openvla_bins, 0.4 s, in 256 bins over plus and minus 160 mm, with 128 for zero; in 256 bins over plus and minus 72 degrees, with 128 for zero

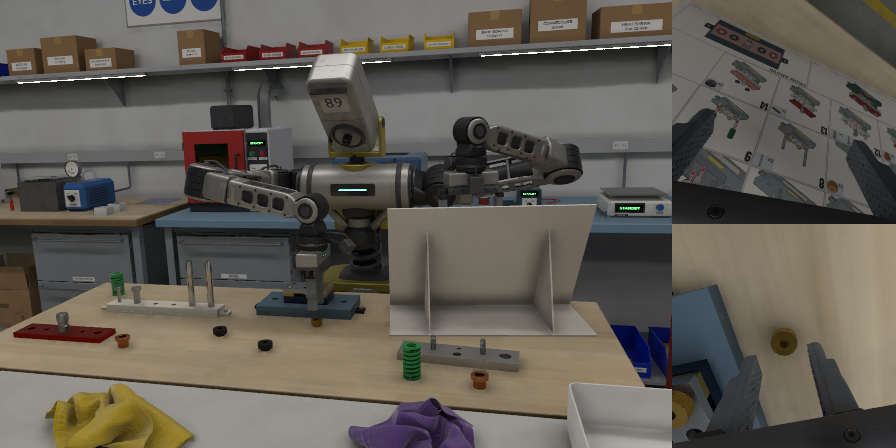R -45 171 1283, 4 98 19, -25 20 -95, 39. L 301 3 1297, 4 98 19, 99 -6 9, 110. Base. Camera 467, -4 -98 -19

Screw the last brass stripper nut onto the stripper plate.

128 135 129 128 127 128 91 128 128 128 128 128 128 255 128 128 128
